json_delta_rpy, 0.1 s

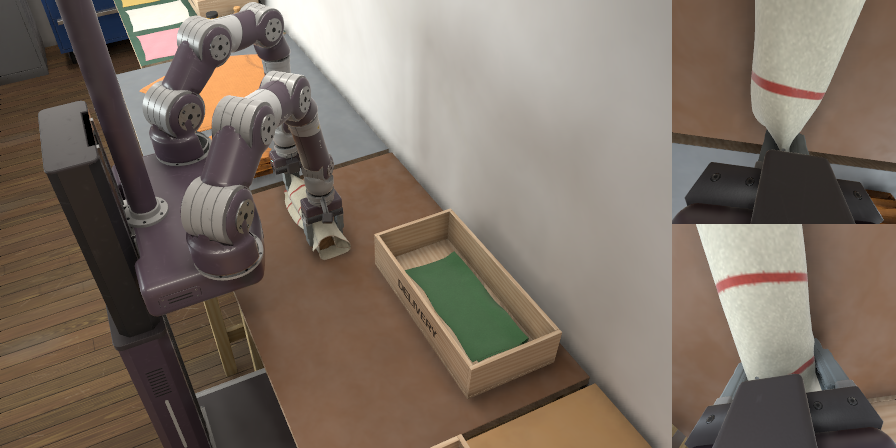R 342 95 818, 0 0 -100, 100 0 0, 71. L 336 328 816, 0 0 -100, -100 1 0, 13. Base. Camera -31 -1057 1923, 25 71 -66, 92 -38 -6

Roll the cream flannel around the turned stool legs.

{"right": {"position": {"x": 0.1, "y": 0.1, "z": 1.0}, "grip": 0.74}, "left": {"position": {"x": 1.0, "y": -0.2, "z": 4.3}, "grip": 0.12}}
